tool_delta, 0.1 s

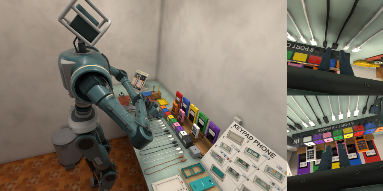R 129 642 838, 67 71 23, -33 1 94, 16. L 105 750 989, 66 71 24, -33 0 94, 20. Base. Camera 1584, 1 51 86, 100 -3 0

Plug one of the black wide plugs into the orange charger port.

R500500500 L503499515500500500500 B500500500
